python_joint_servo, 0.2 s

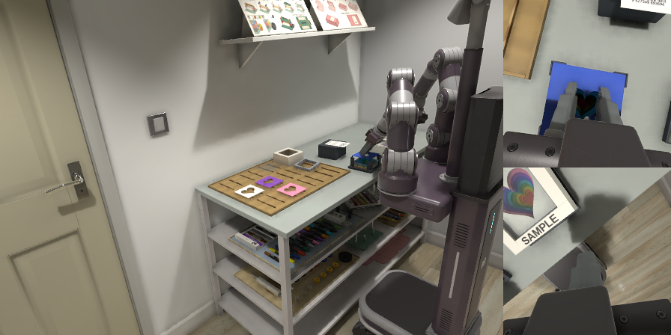R joints 43 -12 26 121 3 39 -16, 270 -373 914, 9 -5 -99, -48 -88 -1, 0. L joints -58 15 24 100 -56 37 107, 378 -119 882, 55 4 -83, 6 -100 -1, 27. Torso joints 579. Base. Camera -434 1260 1445, 72 -58 -37, -65 -75 -8
right.servo_j([0.742, -0.208, 0.450, 2.111, 0.046, 0.687, -0.275])
right.gripper.move(0.000)
left.servo_j([-1.019, 0.269, 0.427, 1.753, -0.973, 0.638, 1.867])
left.gripper.move(0.027)
torso.move(0.579)
base.move(0.000, 0.000, 0.000)

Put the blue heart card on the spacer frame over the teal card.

right.servo_j([0.742, -0.207, 0.450, 2.110, 0.047, 0.688, -0.275])
left.servo_j([-1.017, 0.284, 0.462, 1.739, -1.023, 0.612, 1.924])
left.gripper.move(0.028)
